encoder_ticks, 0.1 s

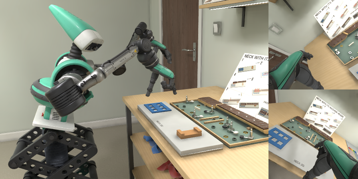R joints 101 102 -55 127 98 -78 30, 438 -352 163, -5 12 -99, 100 1 -5, 72, tips 15 -12 123, 15 105 124, 6 44 74, -10 40 66, -22 39 60. L joints 99 18 -42 96 44 -115 48, 591 65 223, 0 0 -100, -100 0 0, 96, tips 15 12 123, 21 -106 124, 4 -106 125, -13 -107 122, -28 -104 102. Torso joints 113. Base. Camera 88 -1277 432, 24 94 -25, 97 -26 -5
3200,3205,1419,3488,3161,1158,2388,72,15,-12,123,15,105,124,6,44,74,-10,40,66,-22,39,60,3172,2253,1567,3136,2552,739,2592,96,15,12,123,21,-106,124,4,-106,125,-13,-107,122,-28,-104,102,113,0,0,2048

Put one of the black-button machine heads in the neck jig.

3247,3080,1380,3500,3076,1110,2493,72,15,-12,123,15,106,124,6,44,74,-10,40,66,-21,39,60,3170,2254,1567,3137,2552,740,2592,96,15,12,123,21,-106,124,4,-106,125,-13,-107,122,-28,-104,102,114,0,0,2048
